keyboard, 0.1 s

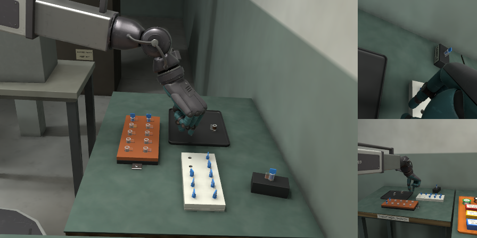R 46 425 755, -11 99 7, 88 13 -45, 0, tips 22 34 122, 21 60 122, 6 29 74, -7 27 66, -18 29 66. Base. Camera 495, 3 46 89, 100 -7 0

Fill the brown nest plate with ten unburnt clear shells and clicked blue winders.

> d14 f3 s15 q6
